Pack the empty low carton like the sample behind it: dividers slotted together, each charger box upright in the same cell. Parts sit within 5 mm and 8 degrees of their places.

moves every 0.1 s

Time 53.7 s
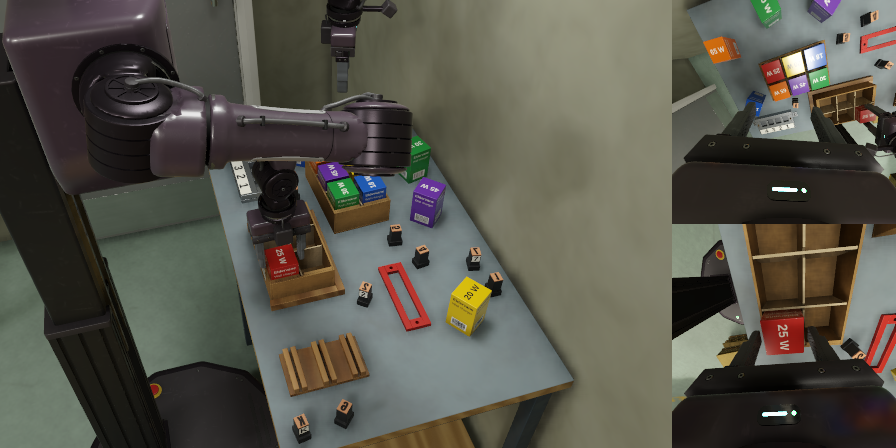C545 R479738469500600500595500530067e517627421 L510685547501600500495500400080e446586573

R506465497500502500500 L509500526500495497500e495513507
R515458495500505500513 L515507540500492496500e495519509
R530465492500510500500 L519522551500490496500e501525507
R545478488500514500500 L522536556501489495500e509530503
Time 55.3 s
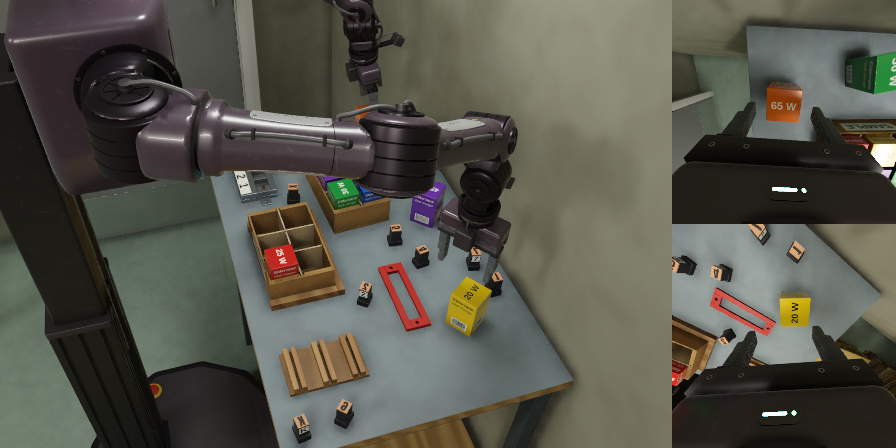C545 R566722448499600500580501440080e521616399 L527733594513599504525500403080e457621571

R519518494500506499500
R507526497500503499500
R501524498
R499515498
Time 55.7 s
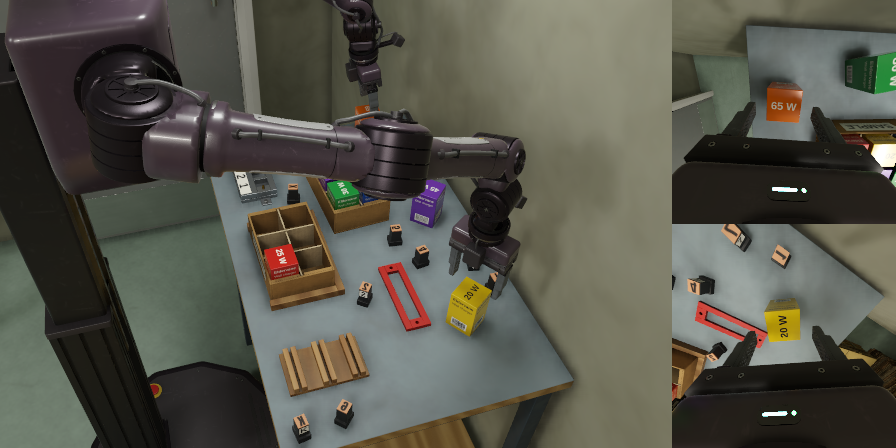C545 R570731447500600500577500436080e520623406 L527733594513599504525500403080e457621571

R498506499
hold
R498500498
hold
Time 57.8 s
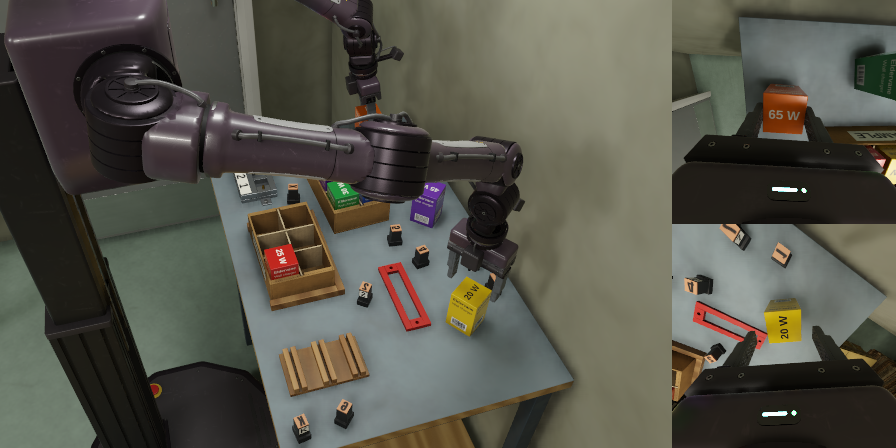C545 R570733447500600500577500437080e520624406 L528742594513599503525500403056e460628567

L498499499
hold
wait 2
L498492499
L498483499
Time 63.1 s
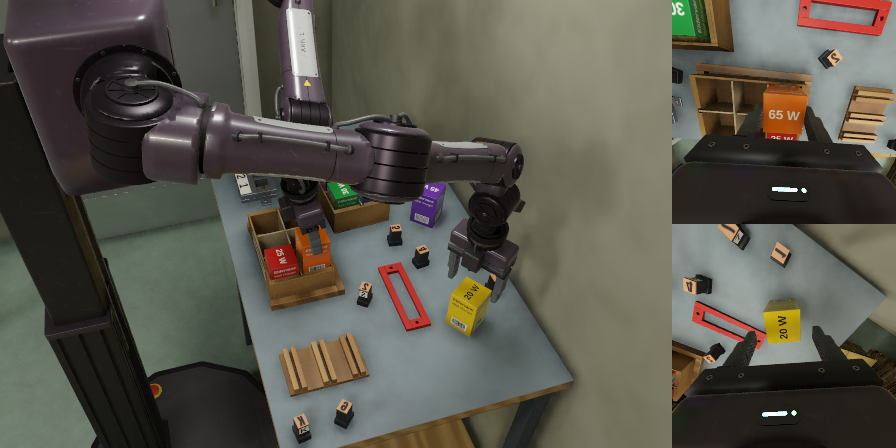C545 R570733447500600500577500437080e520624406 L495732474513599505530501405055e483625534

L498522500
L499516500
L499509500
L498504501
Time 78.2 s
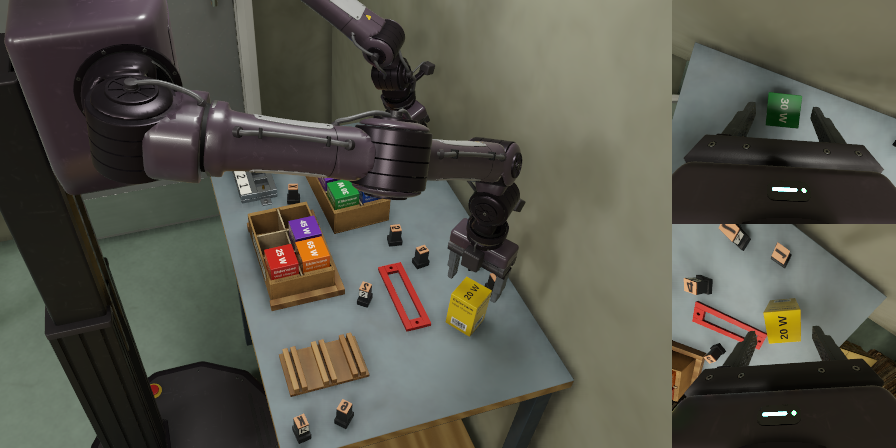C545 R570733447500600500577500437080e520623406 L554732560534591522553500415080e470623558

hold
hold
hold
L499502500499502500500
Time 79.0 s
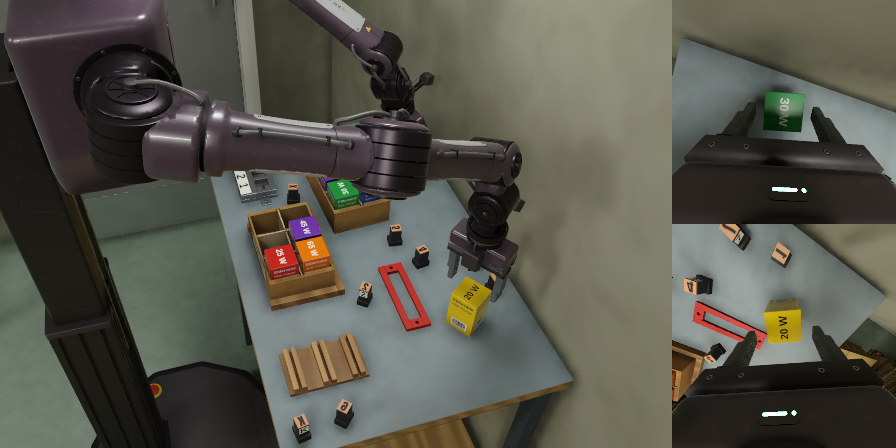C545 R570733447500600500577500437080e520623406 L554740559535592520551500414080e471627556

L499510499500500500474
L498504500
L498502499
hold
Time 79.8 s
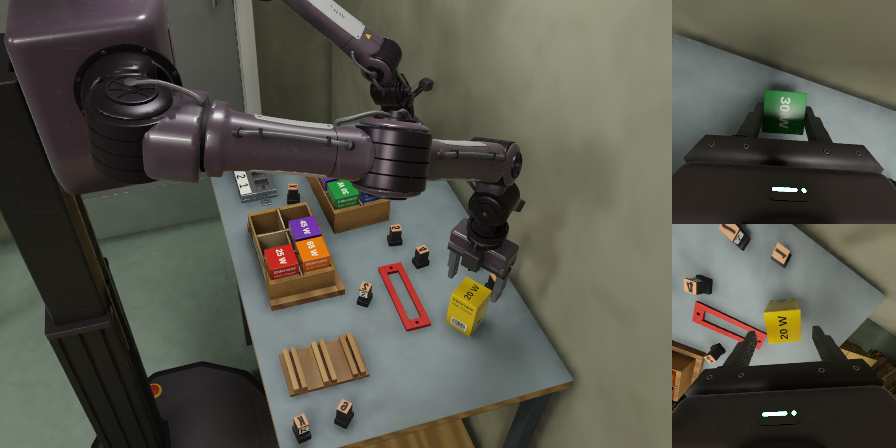C545 R570733447500600500577500437080e520623406 L554742559535591520551499414055e471630555

hold
hold
L499492500
L499482499
L499466499
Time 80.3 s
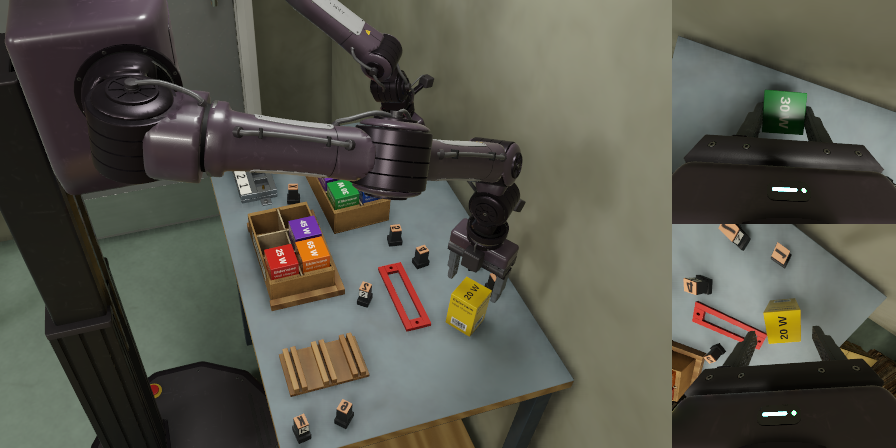C545 R570733447500600500577500437080e520623406 L554739559535591520551499414055e471627556

L497453499
L492446496500497500500
L485449489500492501500e494470511
L473464479500485501500
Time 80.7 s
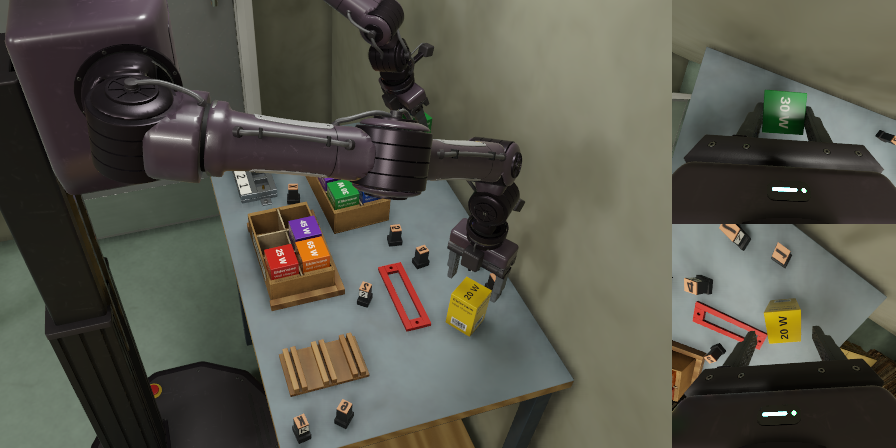C545 R570733447500600500577500437080e520623406 L552720558535591521554499416055e466614564

L461480470500478500500
L452491464501474500500
L448497461501472501500
L447500459500471501500e517505483
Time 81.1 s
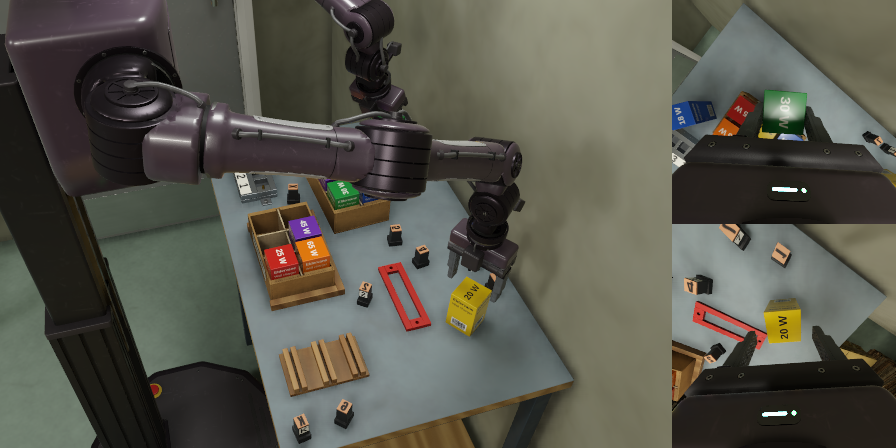C545 R570733447500600500577500437080e520623406 L532712543524591533582500442055e466614564

L447500458500470500500e524494474
L446500458500470500500e528485466
L446500459500471501500e528482461
L446499459500471501500e525481458
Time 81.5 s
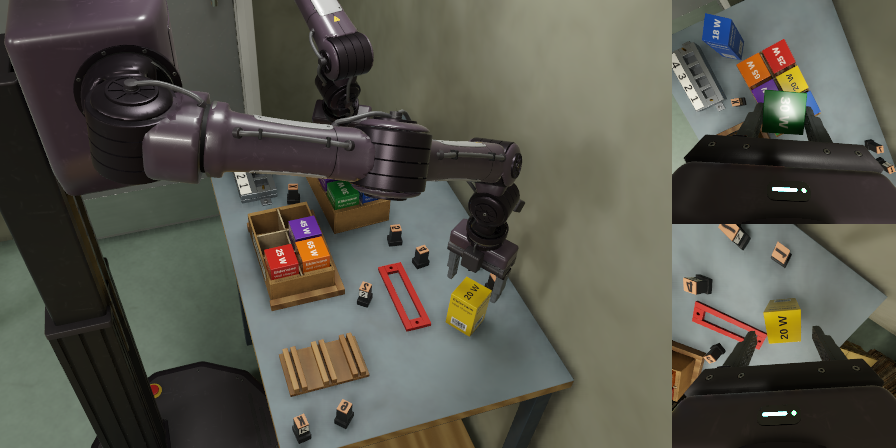C545 R570733447500600500577500437080e520623406 L509712524508592540598499482055e477608551

L447499459500471501500e521482458
L450500463501473501500e517485460
L457500468501476501500e513487464
L470500478500484501500e507491477
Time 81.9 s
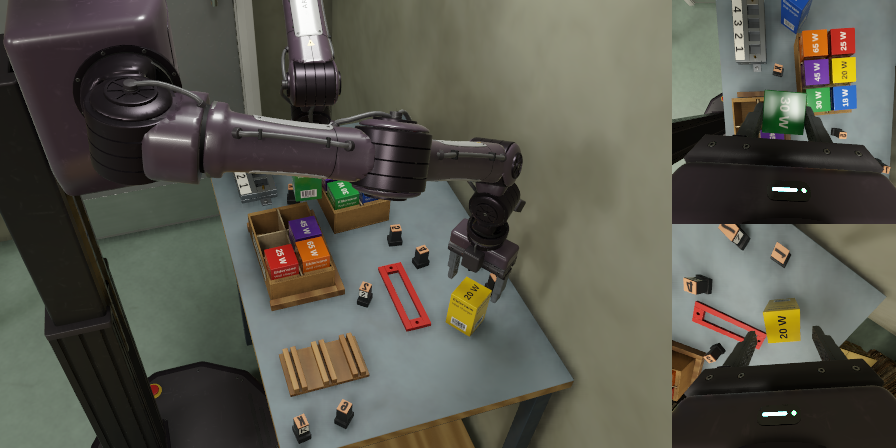C545 R570733447500600500577500437080e520623407 L489712508492591540598499522055e484601534

L482500488499491501500e503495487
L491500496e501496493
L497501499500499500500e501496494
L498505500e501498494
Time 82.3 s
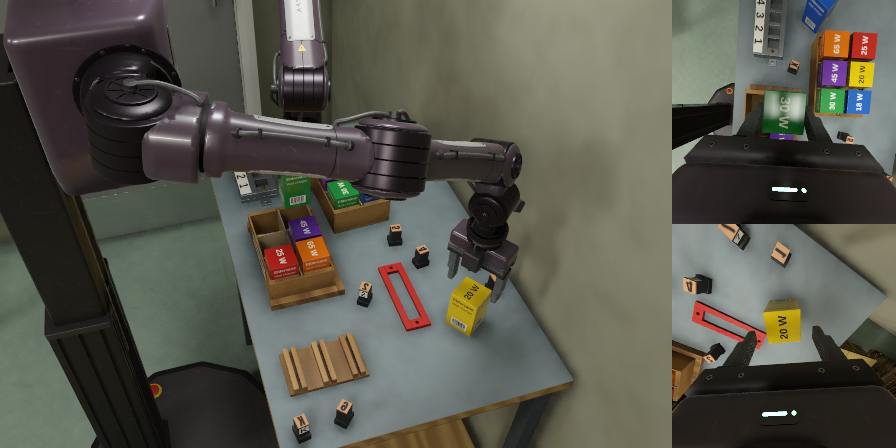C545 R570733447500600500577500437080e520623407 L484712505488591539595500530055e485598530

L499507500e502500492
L499505500e502501494
hold
hold
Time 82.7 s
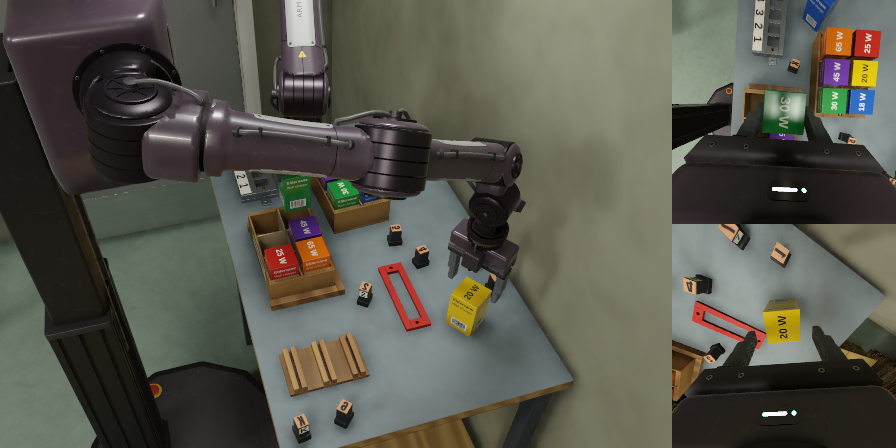C545 R570733447500600500577500437080e520623407 L485715505488591539595500530055e486598528

hold
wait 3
L499499501
hold
hold
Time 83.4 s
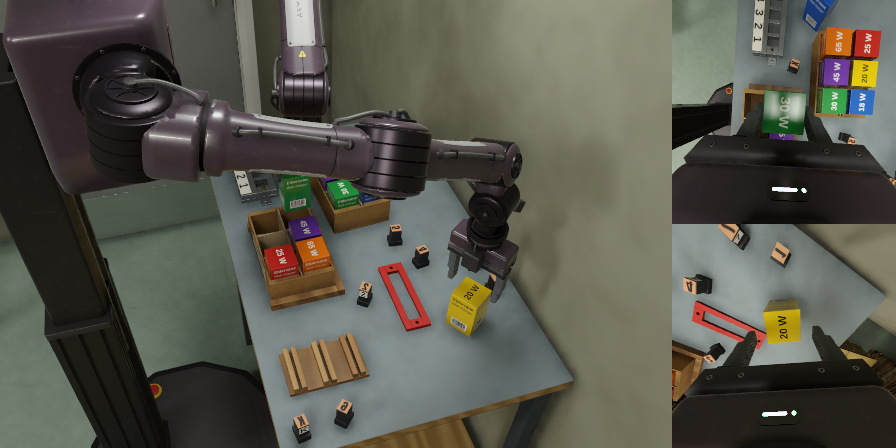C545 R570733447500600500577500437080e520623407 L485715505488591539595500530055e486598528

hold
L498503500
L498507500
L498515500500499499500
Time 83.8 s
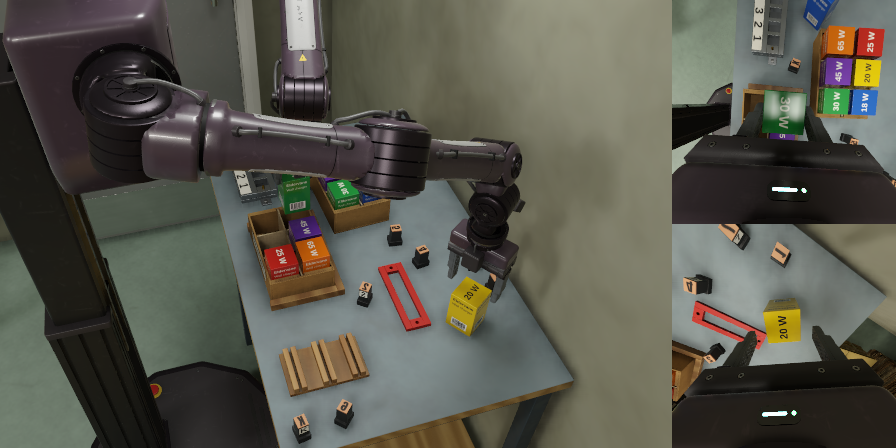C545 R570733447500600500577500437080e520623407 L484717505488591539595500530055e486600528

L499523500
L499529500
L499531500e502529496
L499530500e500532500
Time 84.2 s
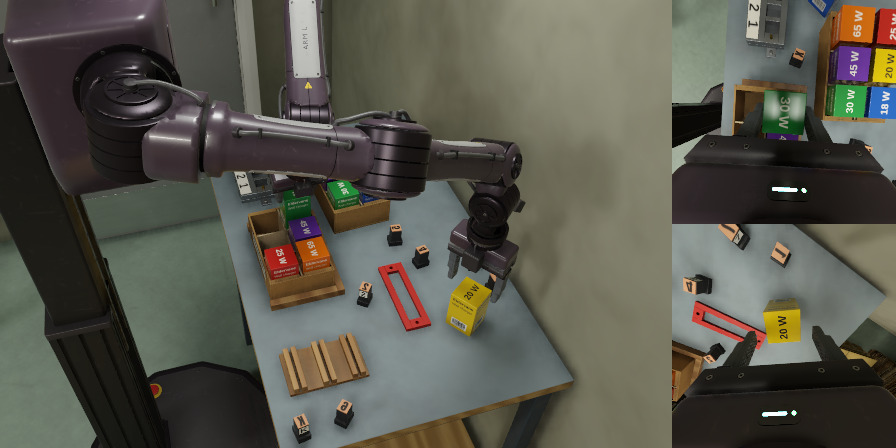C545 R570733447500600500577500437080e520623407 L484731505488591539595500531055e487610526

L498528501e498533502
L498523501e497528503
L498517500e497520502
L499509500
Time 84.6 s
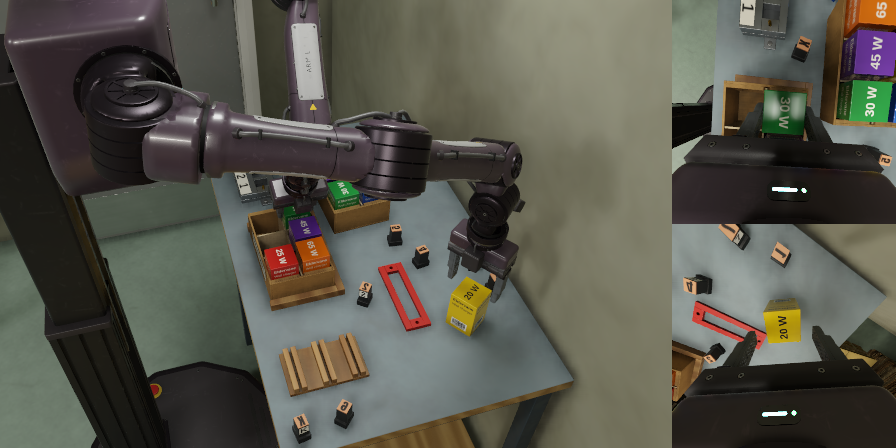C545 R570733447500600500577500437080e520623406 L484740505488591539595500531055e486622527

L499503500
L499501500
hold
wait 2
L498499501500500500512
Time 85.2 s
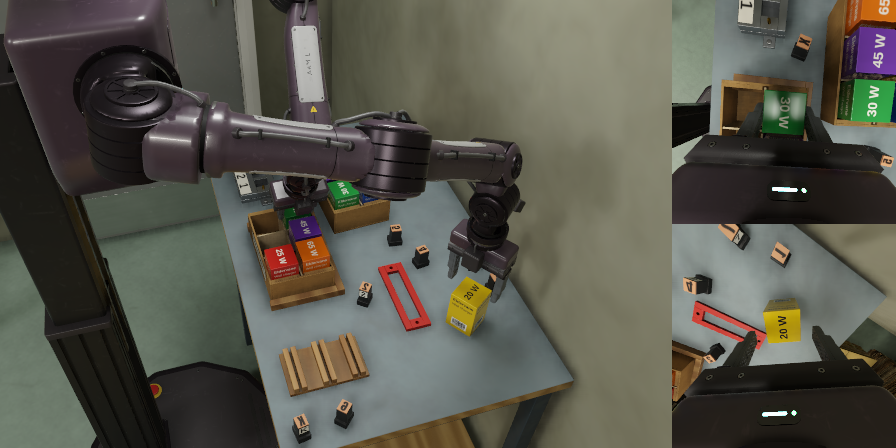C545 R570733447500600500577500437080e520623406 L484741505488591539595499531055e486623527

hold
L499499500
hold
hold
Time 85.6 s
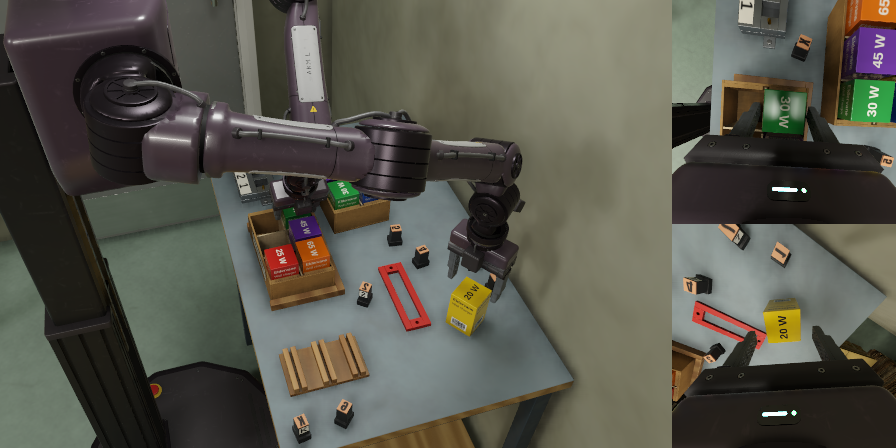C545 R570733447500600500577500437080e520623406 L484741505488591539595499531067e486623527

hold
L499496501
L499489501
L498475503499499500500
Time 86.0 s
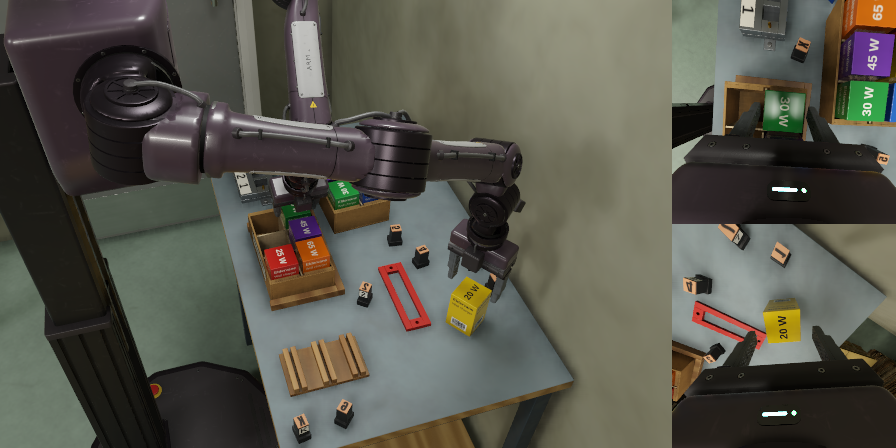C545 R570733447500600500577500437080e520623407 L484737505488591539595500531067e486621527

L498459508499497500500
L498458521497492499513
L497469538494485497500e478467554
L497483552492480496500
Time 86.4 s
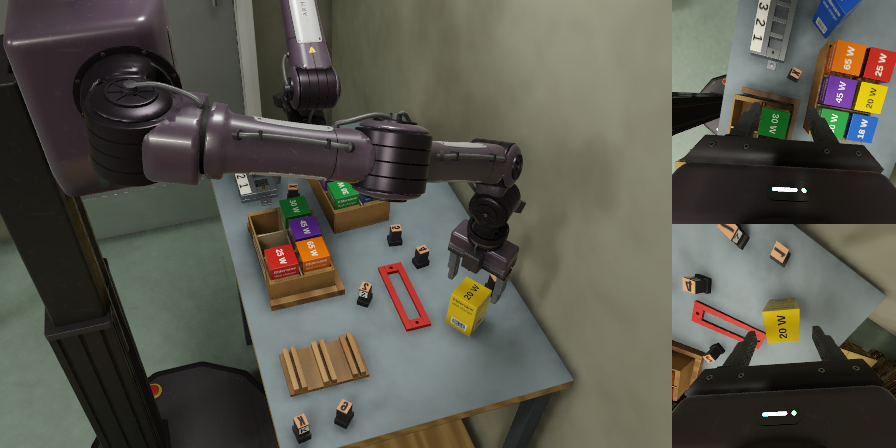C545 R570733447500600500577500437080e520623407 L484722517485594530589499546068e481608544

L496494559491477495500
L496499562491475494500
L497500561491475493500
L499500560492476492500e433506546
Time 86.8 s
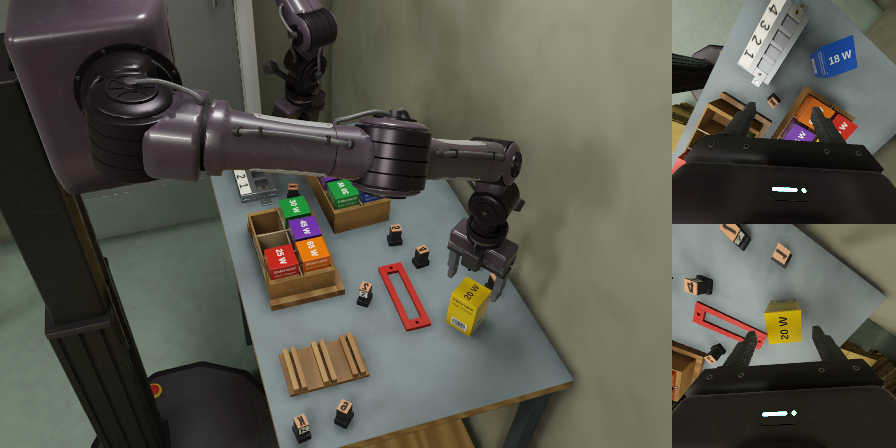C545 R570733447500600500577500437080e520623407 L483721544487599511566500576080e456603572

L500500560494476491500e428520538
L499500558495477491500e433524527
L498500553496479492500e448516515
Re499503504 L498506541498484494500e470511506
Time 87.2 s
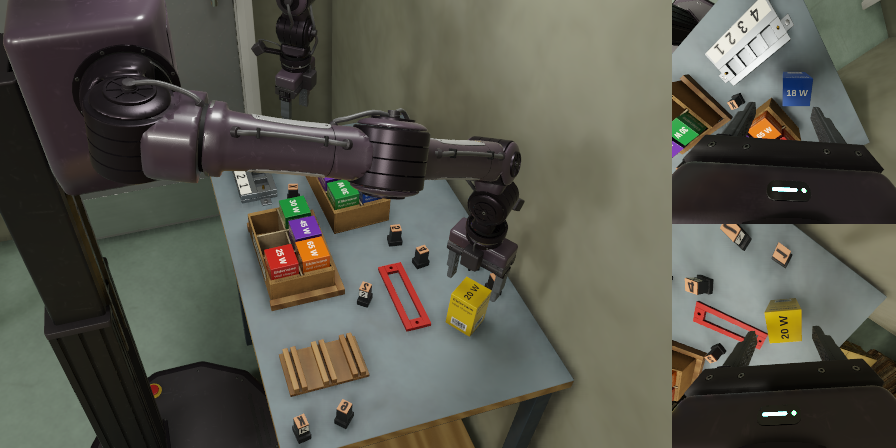C545 R570733447500600500577500437080e520623406 L483722567497600501540500592080e426611584

L500518522499491496500e491513501
L501524508500496498500e504511499
L500522501
L499515499
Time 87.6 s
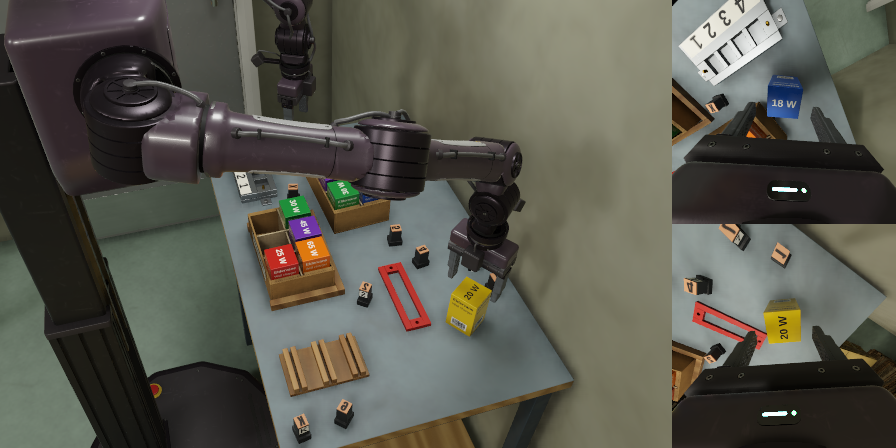C545 R570733447500600500577500437080e520623406 L483732573500600500532500595080e425615584

L498507498
hold
hold
hold
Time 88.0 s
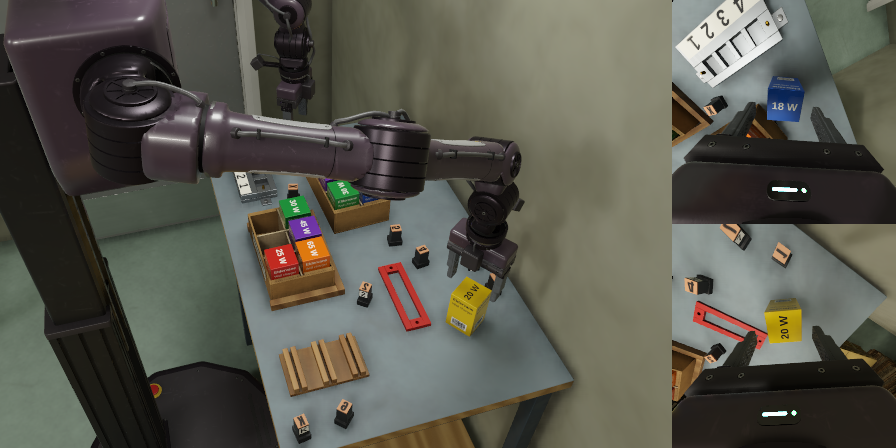C545 R570733447500600500577500437080e520623406 L483733573500600500532500595080e425616584

hold
hold
L501498498
hold
hold
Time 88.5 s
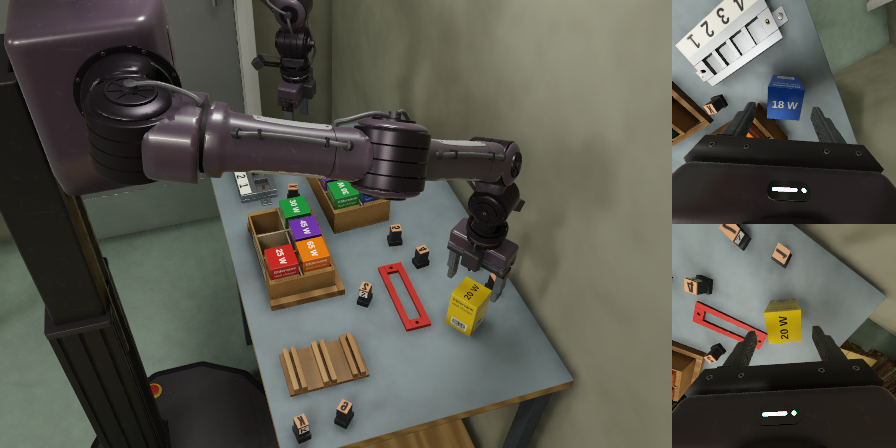C545 R570733447500600500577500437080e520623406 L483733573500600500532500595080e426616584

hold
L500502499
L501507499
L500514499500501500500
L499518499
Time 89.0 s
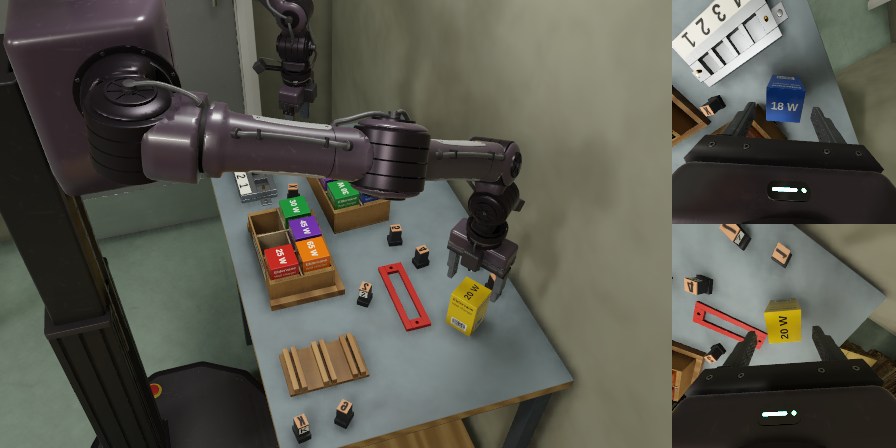C545 R570733447500600500577500437080e520623406 L484736573500600500533500595080e428618584

L499515499
L499509499500500500474
L499504499
L499502499
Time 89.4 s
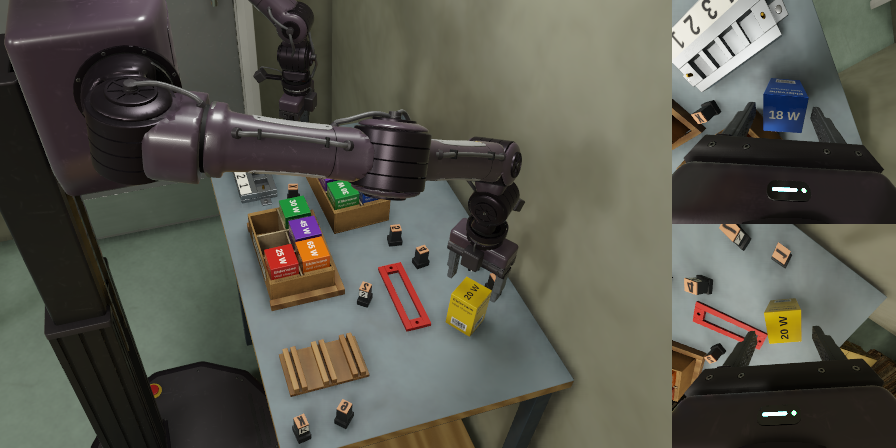C545 R570733447500600500577500437080e520623406 L484742573500600500533500595079e430620583

L500500498
hold
L500499499500500499497
hold
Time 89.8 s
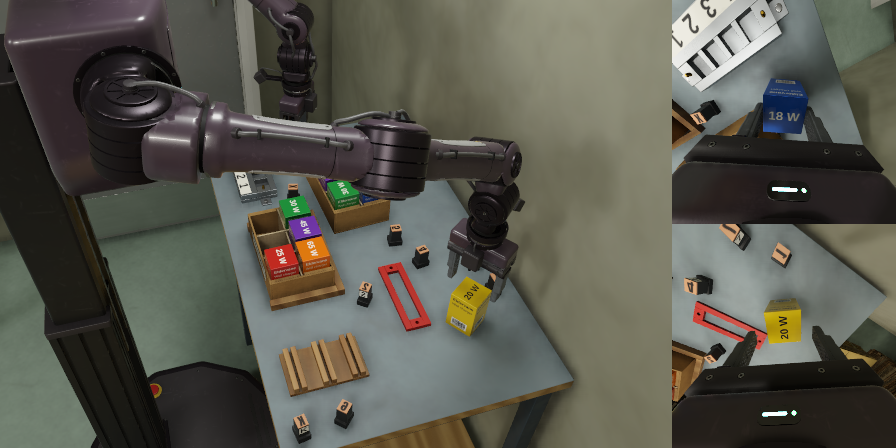C545 R570733447500600500577500437080e520623406 L484742573500600500533500595055e430620583

L499499499500500500500
hold
hold
hold
hold
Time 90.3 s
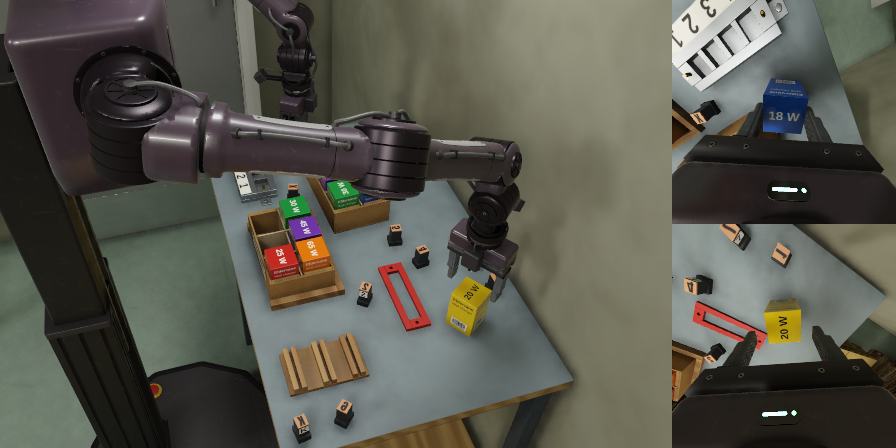C545 R570733447500600500577500437080e520623406 L484742573500600500533500595055e430620583

L498499499
hold
hold
hold
L499493499
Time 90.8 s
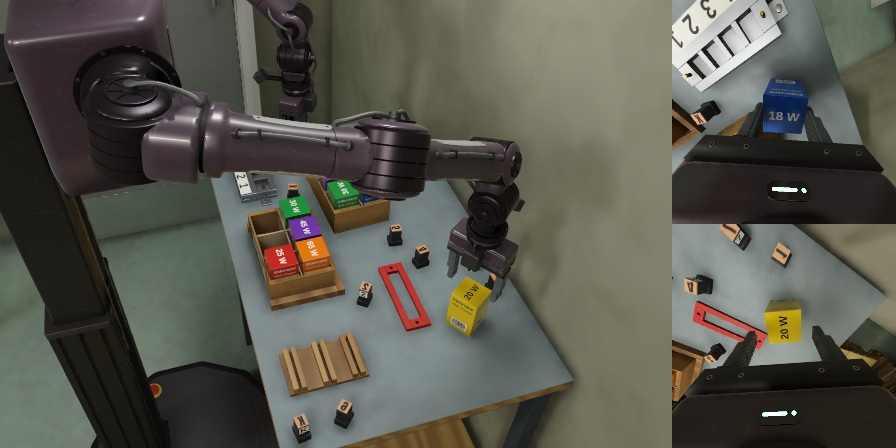C545 R570733447500600500577500437080e520623406 L484742573500600500533500594055e430620583

L499484499
L500468499
L498455497
L498449494500504500500e485483503
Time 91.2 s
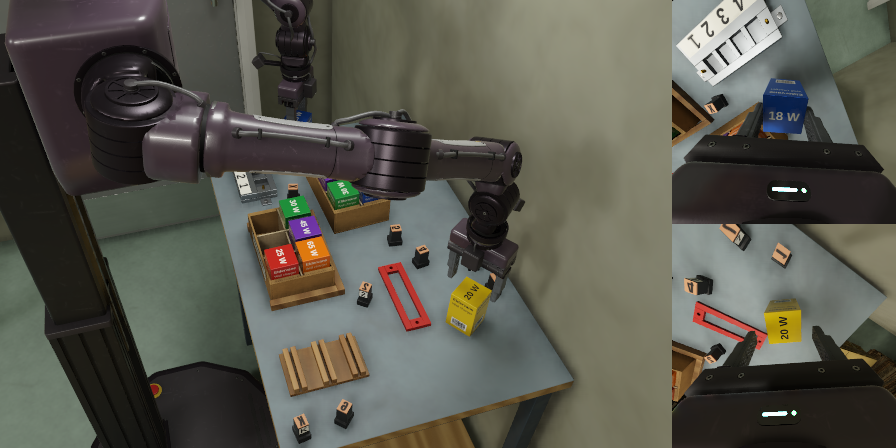C545 R570733447500600500577500437080e520623406 L483729573500600500533500594055e424616585

L497451488500510500500e488483503
L496462476500522500500
L492477465500533501500
L492488457500541500500
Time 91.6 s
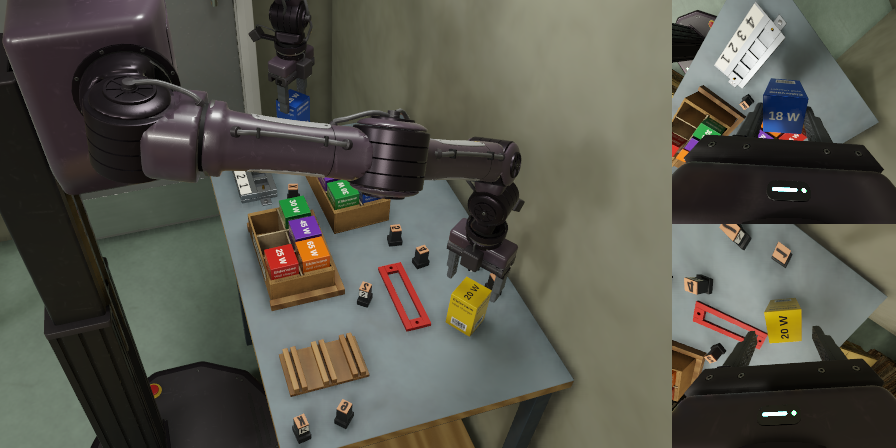C545 R570733447500600500577500437080e520623407 L481713564500600500561500579055e419611585

L491496452500545500500
L489500451500547500500
L489500450500547500500e528498496
L489499450500547500500e533496494
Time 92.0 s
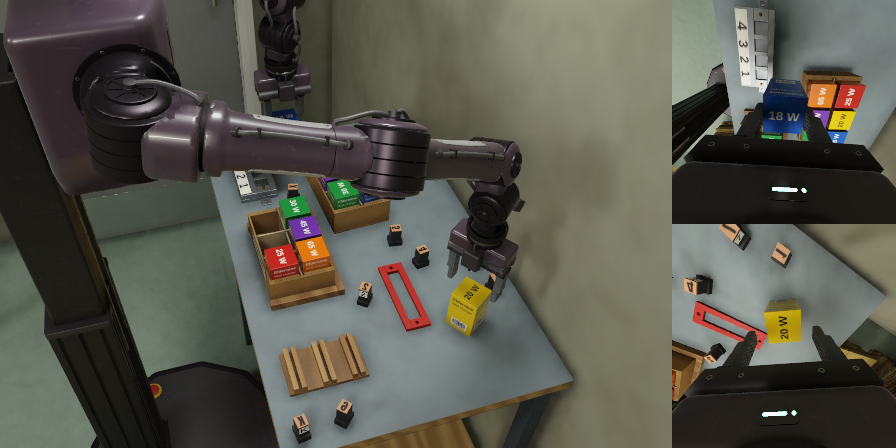C545 R570733447500600500577500437080e520623407 L478712545500600500596500529055e426610584

L490498451500547500500e538498492
L490499450500547500500e542500488
L490499450500547500500e544500483
Re499502504 L490499451500547500500e546501479
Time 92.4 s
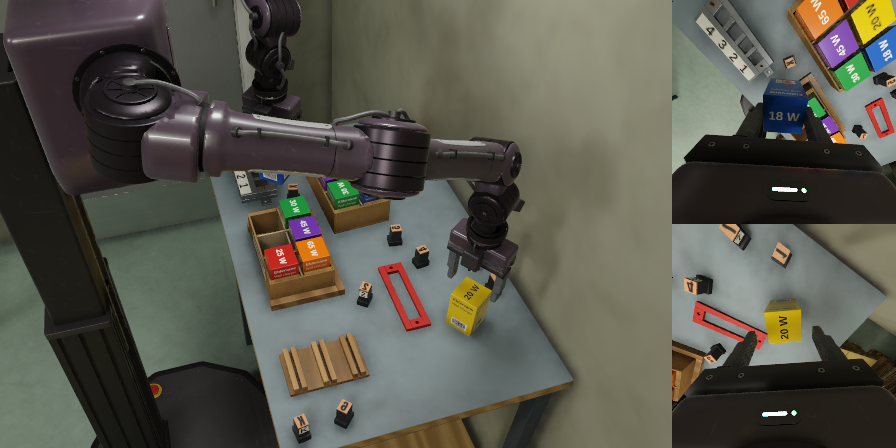C545 R570733447500600500577500437080e520623407 L474712523500600500590500457055e444610579

L490499452499546500500e547500475
L490499457499540500500
L492499465500533500500
L494499477500522500500
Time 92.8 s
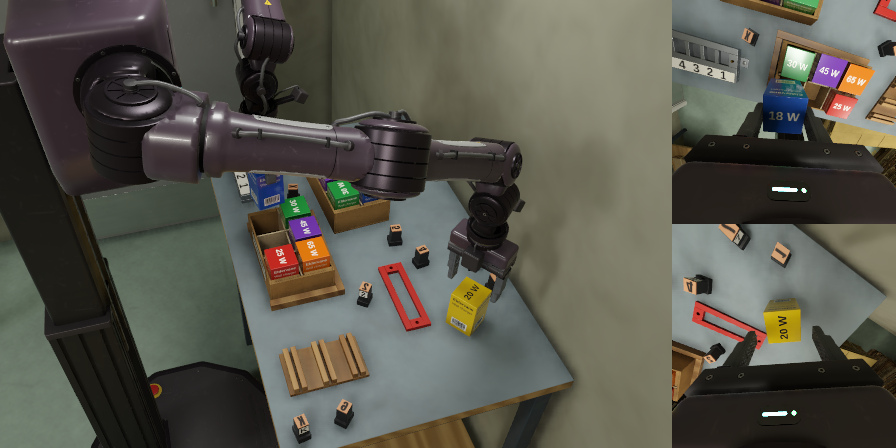C545 R570733447500600500577500437080e520623407 L470712502500600500540500408055e463610567

L497499488499510500500
L498499496499503500500
L498500500
L499505501500500500500
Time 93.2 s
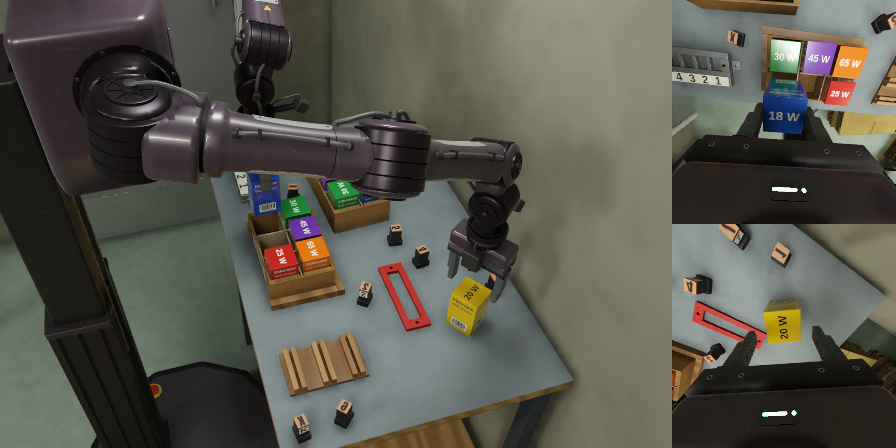C545 R570733447500600500577500437080e520623407 L469712499500600500531500405055e465611565

L499509500
hold
L499501500
hold
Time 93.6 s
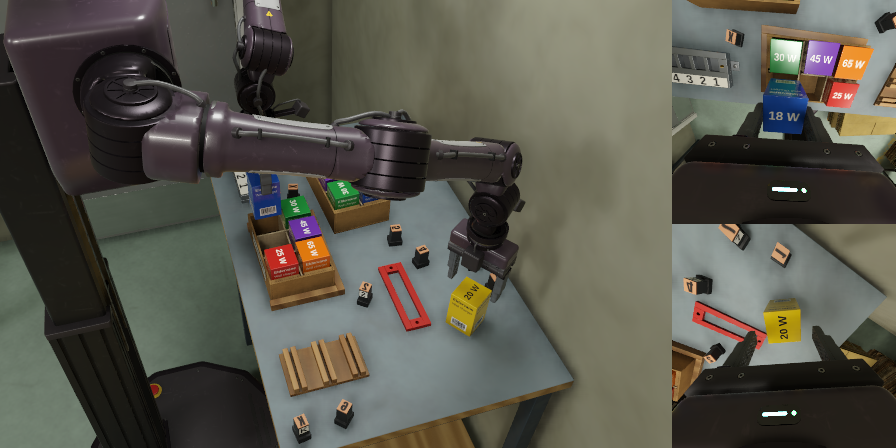C545 R570733447500600500577500437080e520623407 L469715499500600500531500405055e465613565

hold
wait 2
L499502500
L500506500
L500515500
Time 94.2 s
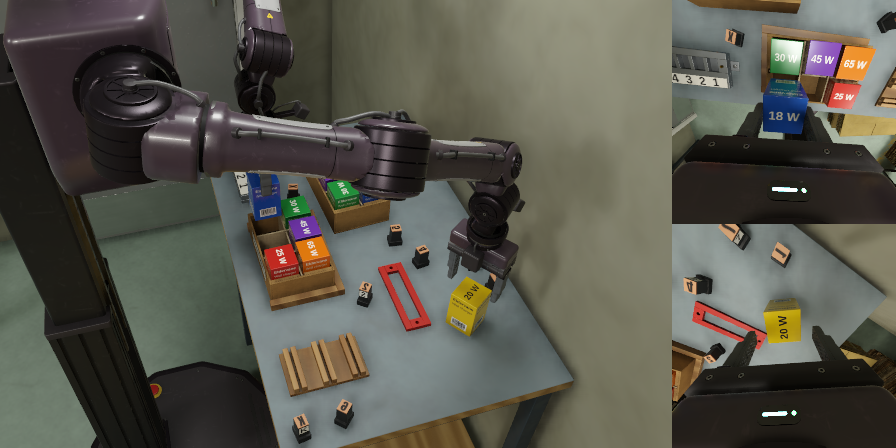C545 R570733447500600500577500437080e520623407 L469717499500600500531500405055e465614565

L499523500501501499500
L498528500
L499530499500500500500
L499530500e502516494
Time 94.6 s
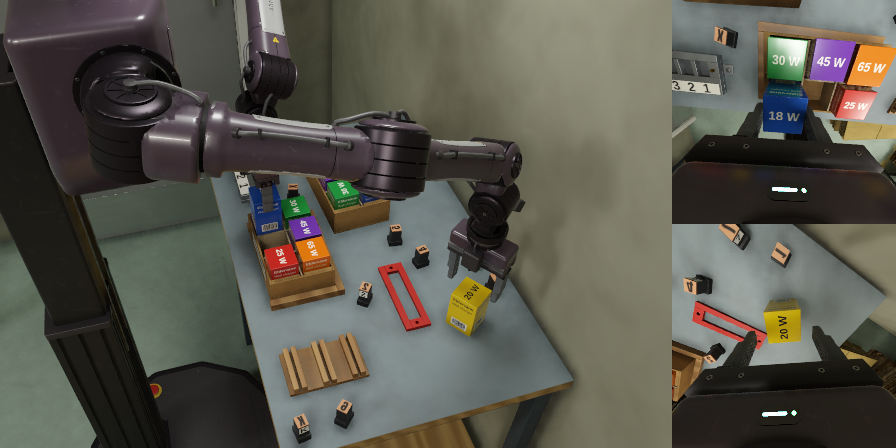C545 R570733447500600500577500437080e520623407 L469727499500600501530501405055e466621563

L499529500e501516495
L499523500e496518499
L499516500e492518502
L500509500e494511502
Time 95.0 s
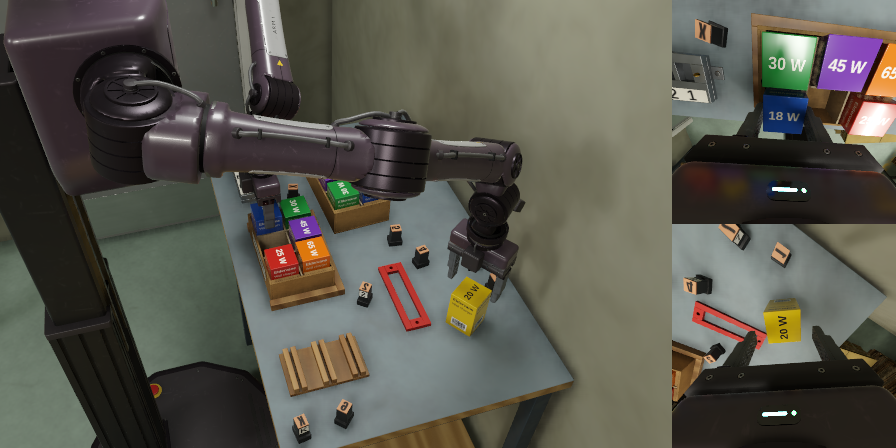C545 R570733447500600500577500437080e520623407 L470739500500600501530501405055e465629562

L499504500
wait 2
L499499499
hold
L499499499500500500512
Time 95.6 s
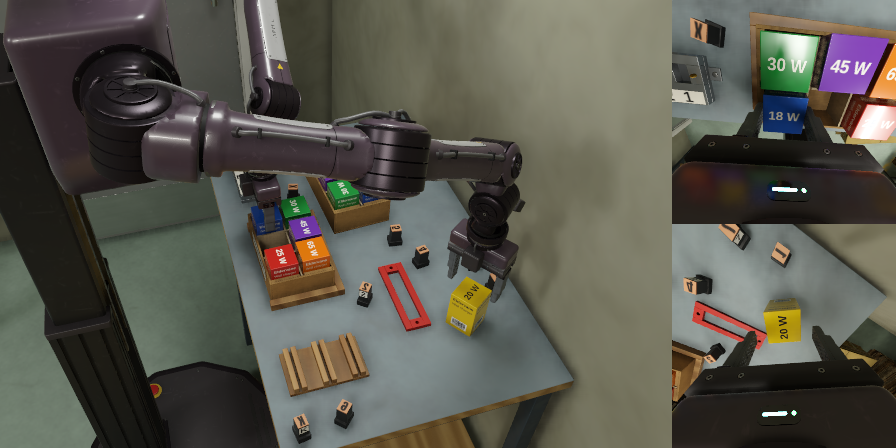C545 R570733447500600500577500437080e520623407 L470741500500600500530500405055e464630562

hold
L499499500
hold
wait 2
L499499500
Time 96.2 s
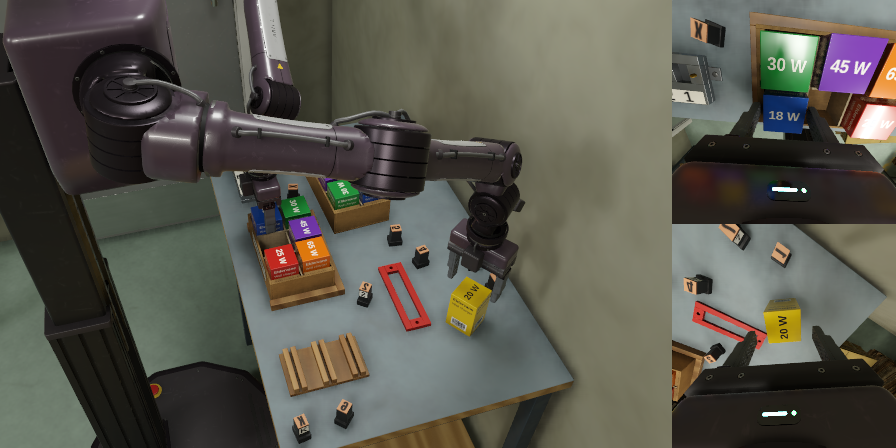C545 R570733447500600500577500437080e520623407 L470741500500600500530500405067e464630562

L499493500
L499483500
L502467505
L505454513
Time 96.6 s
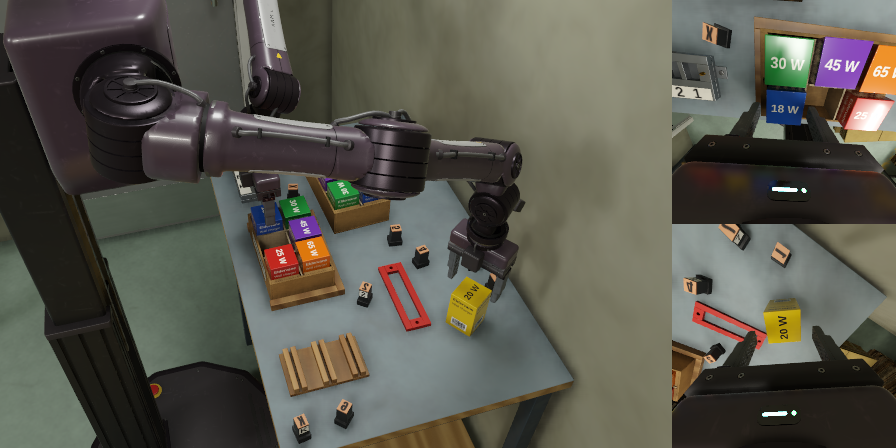C545 R570733447500600500577500437080e520623407 L470735500500600500530500405067e464626564

L511454529
L517463544
L522479553e462474527
L524493557e465484520
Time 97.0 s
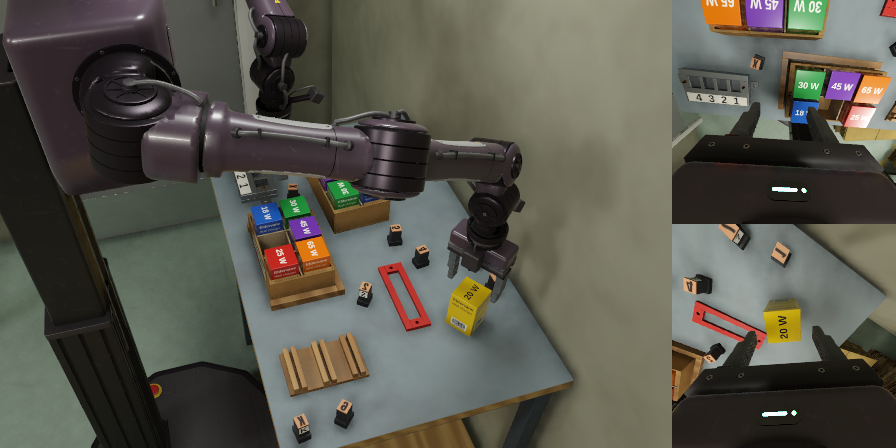C545 R570733447500600500577500437080e520623407 L477717518500600500530500405067e450612576

L522499552500500500500e472492514
L518499542e482495508
L511499526
L505499511
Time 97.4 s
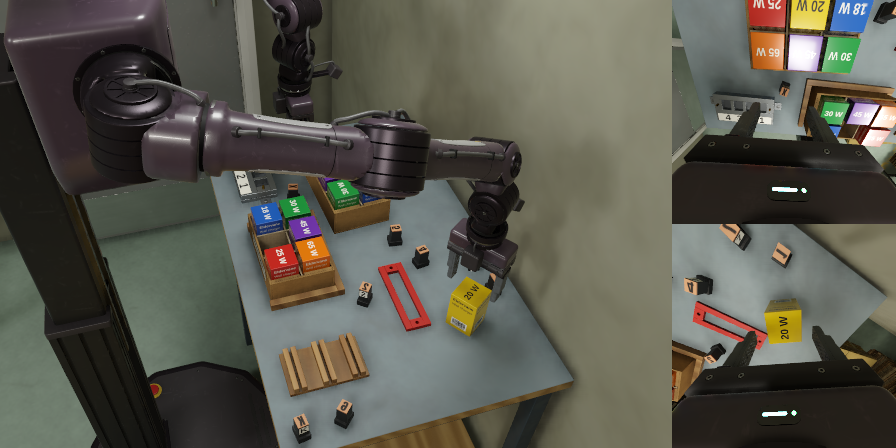C545 R570733447500600500577500437080e520623406 L485717537500600500530500405067e439610581

L501499503
hold
hold
R499502500
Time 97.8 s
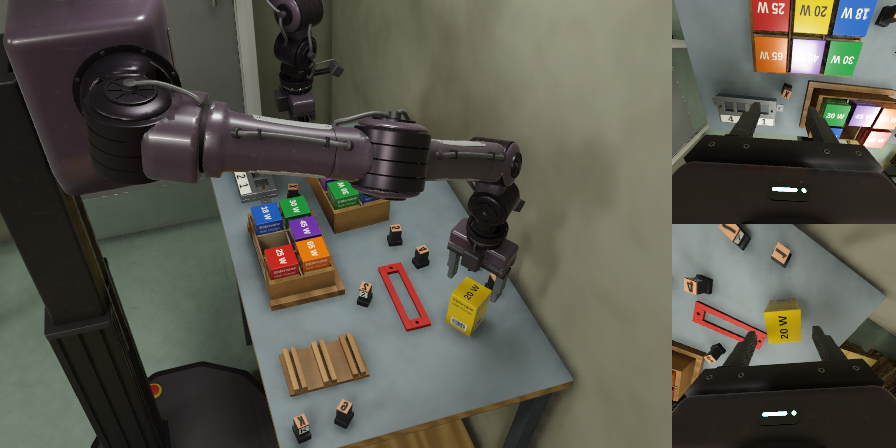C545 R570733447500600500577500437080e520623406 L486717538500600500530500405067e439609581

R499506500
R499512499
R499516499
R498514499
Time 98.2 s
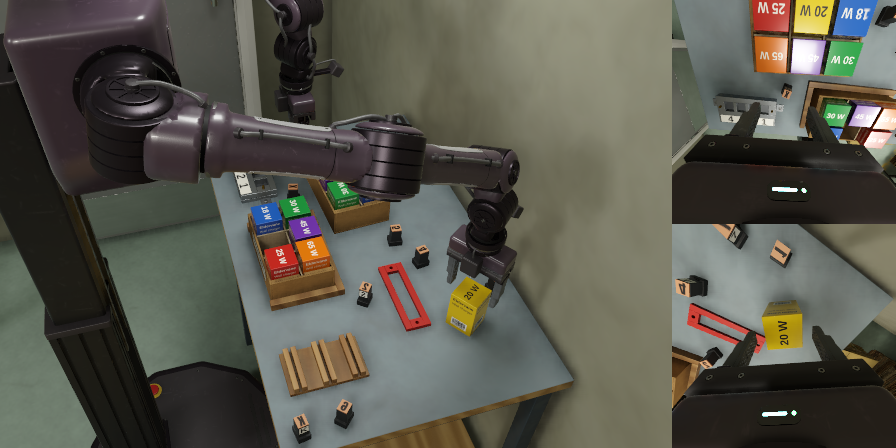C545 R570737447500600500577500436080e519627410 L486717538500600500530500405067e439609581

R498508499500500500474
R498504498
R498502499
hold
